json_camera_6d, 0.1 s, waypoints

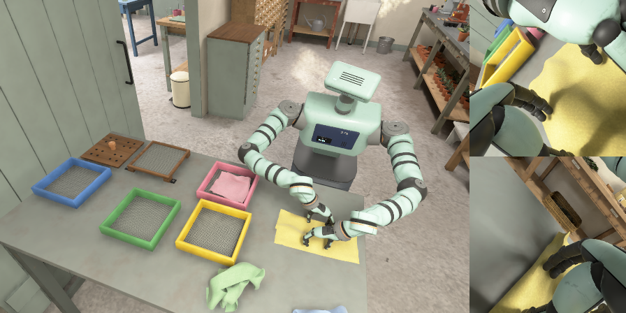R 315 251 1037, -4 77 63, 97 19 -17, 52, tips 12 7 104, 18 72 105, 3 71 105. L 289 309 962, -5 77 63, 96 20 -17, 52, tips 13 -7 105, 18 -71 106, 4 -71 106. Base. Camera 858, 4 -77 -63
{"right": {"position": [0.315, 0.251, 1.037], "rotation": [0.256, -0.605, 0.754, 0.966, 0.193, -0.173], "gripper": 0.052, "thumb": [0.012, 0.007, 0.104], "index": [0.018, 0.072, 0.105], "middle": [0.003, 0.071, 0.105]}, "left": {"position": [0.289, 0.309, 0.962], "rotation": [0.258, -0.602, 0.756, 0.965, 0.201, -0.169], "gripper": 0.052, "thumb": [0.013, -0.007, 0.105], "index": [0.018, -0.071, 0.106], "middle": [0.004, -0.071, 0.106]}, "base": [0.000, 0.000, 0.000]}

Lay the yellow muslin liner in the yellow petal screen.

{"right": {"position": [0.315, 0.253, 1.038], "rotation": [0.262, -0.600, 0.756, 0.964, 0.197, -0.178], "gripper": 0.052, "thumb": [0.012, 0.007, 0.104], "index": [0.018, 0.071, 0.106], "middle": [0.003, 0.071, 0.105]}, "left": {"position": [0.289, 0.312, 0.964], "rotation": [0.247, -0.607, 0.756, 0.968, 0.190, -0.164], "gripper": 0.052, "thumb": [0.013, -0.007, 0.105], "index": [0.018, -0.071, 0.106], "middle": [0.004, -0.072, 0.106]}, "base": [0.000, 0.000, 0.000]}
